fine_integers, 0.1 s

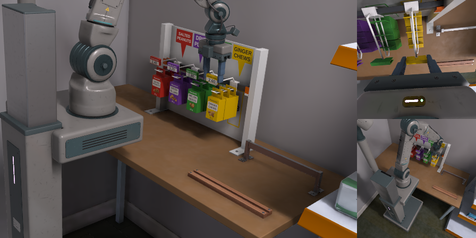R 439 -161 273, 8 0 -100, 0 -100 0, 54. Base. Camera -724 -1176 707, 66 66 -36, 73 -68 8
43905,-16083,27342,-31388,43,-1279,5385,0,0,0

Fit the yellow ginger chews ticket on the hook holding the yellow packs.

43900,-16087,26540,-31392,42,-1287,5185,0,1,-2
